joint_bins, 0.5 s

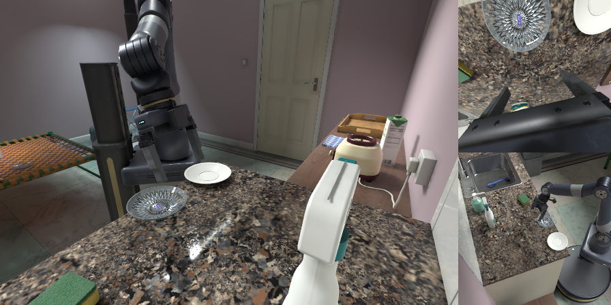R joints 91 24 85 18 59 -58, 109 -481 146, 26 -23 -94, 65 76 0, 110. Torso joints 500. Camera 127 -930 351, 17 91 -38, 98 -19 0

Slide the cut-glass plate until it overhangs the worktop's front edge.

127 126 123 127 135 131 255 128
